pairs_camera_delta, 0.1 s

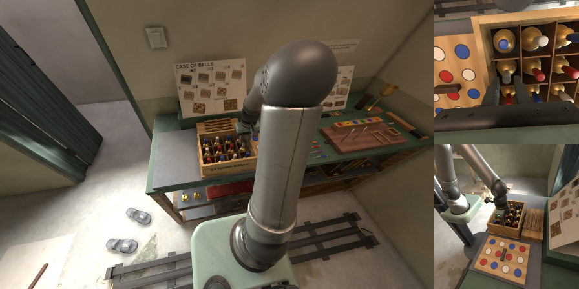R 142 -17 749, 0 63 78, -98 15 -12, 26. Camera 702, 0 -63 -77

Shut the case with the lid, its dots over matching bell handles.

position x=+2 y=-12 z=-13 rotation rx=+0.0 ry=-2.8 rz=-3.5
